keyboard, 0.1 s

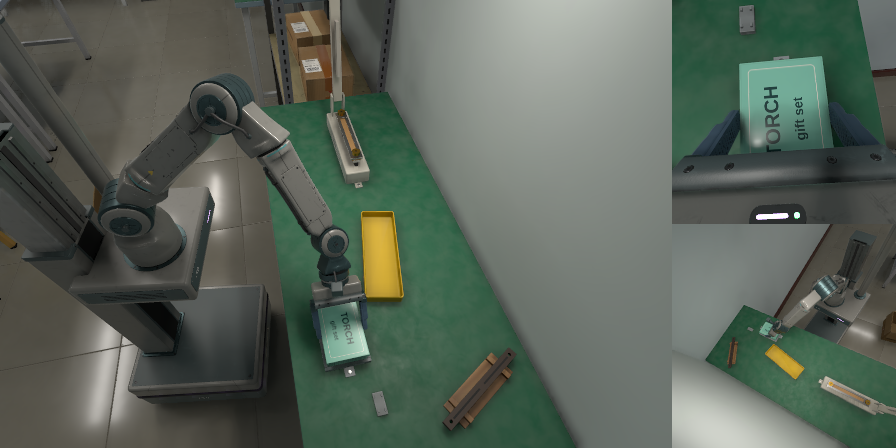R 15 840 329, 13 79 -60, -98 0 -21, 100. Base. Camera 888, 0 79 61, 100 0 0

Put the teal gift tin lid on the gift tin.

> z10
